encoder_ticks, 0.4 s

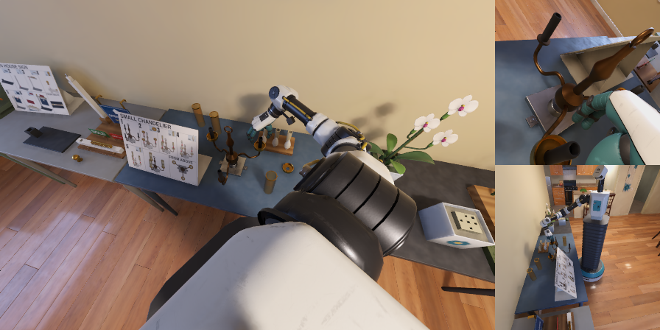R joints 7 56 80 89 -78 -72, 393 -482 926, 0 -1 -100, 50 87 0, 68, tips 15 5 124, 24 88 125, 7 88 125, -10 40 66, -21 39 60. Torso joints 459. Base. Head -44 57. Camera 41 -55 1547, 39 -37 -84, -70 -72 0
2128,2682,2955,3066,1161,1229,68,15,5,124,24,88,125,7,88,125,-10,40,66,-21,39,60,459,0,0,2048,1544,2700

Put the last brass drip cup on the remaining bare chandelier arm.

1939,2911,3046,3321,1303,1214,68,15,5,124,24,89,125,7,88,125,-10,40,65,-21,39,60,459,0,0,2048,1544,2700
